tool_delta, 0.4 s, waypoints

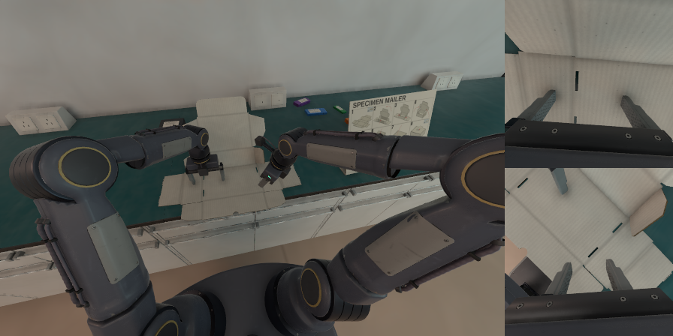R 50 492 389, -27 94 22, 51 -6 86, 56. L -184 558 432, 0 100 0, 99 0 17, 110. Base. Camera 573, 0 75 66, 100 0 0

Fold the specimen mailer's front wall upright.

R499463508479499472500 L500501509500500500501 B500499500
